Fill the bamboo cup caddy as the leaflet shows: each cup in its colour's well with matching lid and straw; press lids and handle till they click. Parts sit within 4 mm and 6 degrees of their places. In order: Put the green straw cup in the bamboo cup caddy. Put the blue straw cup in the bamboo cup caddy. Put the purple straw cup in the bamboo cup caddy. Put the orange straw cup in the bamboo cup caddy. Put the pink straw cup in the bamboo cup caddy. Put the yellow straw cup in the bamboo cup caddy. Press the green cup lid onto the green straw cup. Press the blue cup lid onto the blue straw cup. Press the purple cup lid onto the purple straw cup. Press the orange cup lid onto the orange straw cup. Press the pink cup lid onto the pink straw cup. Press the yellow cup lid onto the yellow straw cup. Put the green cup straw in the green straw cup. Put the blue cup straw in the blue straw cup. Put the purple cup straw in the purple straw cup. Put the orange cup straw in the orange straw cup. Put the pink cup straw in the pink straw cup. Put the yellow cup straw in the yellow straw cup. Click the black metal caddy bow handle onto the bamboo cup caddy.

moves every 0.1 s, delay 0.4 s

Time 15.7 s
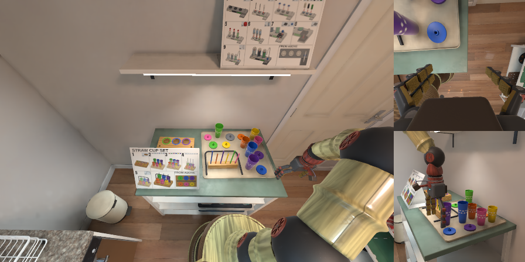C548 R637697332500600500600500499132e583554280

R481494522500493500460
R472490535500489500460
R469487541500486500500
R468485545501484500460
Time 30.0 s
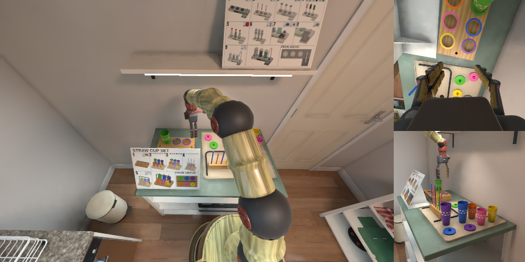C549 R493674404500600500477500597086e525562311

R559505490500493500500
R559505490499493499500
R559504491500493499500
R558505491500493499500
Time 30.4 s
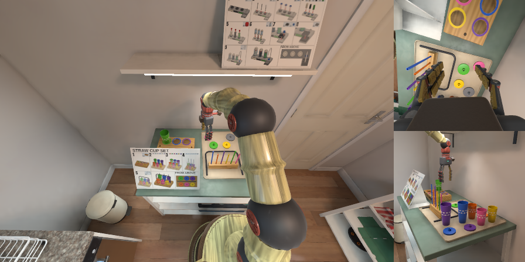C548 R516676400500600500468500595086e535558308

R558505490500493500500
R559505490500493499500
R559504490500494499500
R559504490500494499500
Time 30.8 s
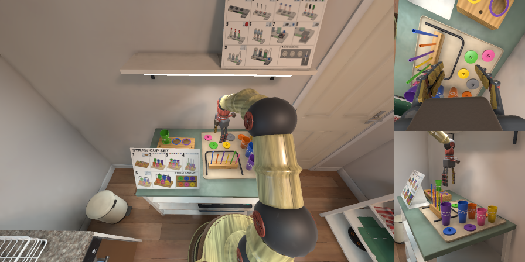C548 R539679397500600500458500591086e544557305

R558503490500494499500
R557503490500494499500
R555502491500495499500
R549501491500496499500
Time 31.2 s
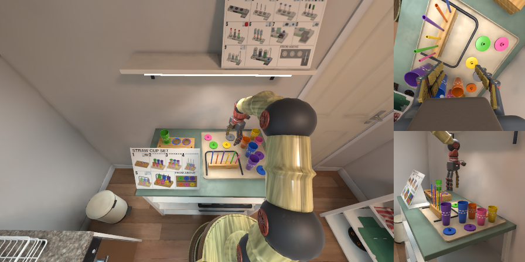C548 R565682393499600500449500586086e556556304

R541500492500497499500
R530499493500498499500
R521499495500498499500
R511498497
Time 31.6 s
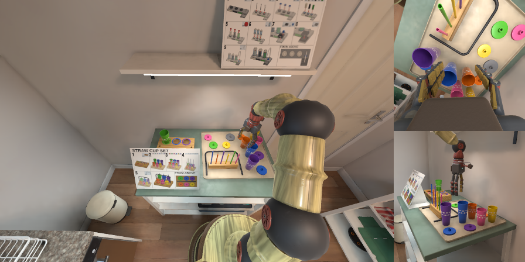C548 R585683390499600500443500582086e563557304

hold
hold
hold
hold
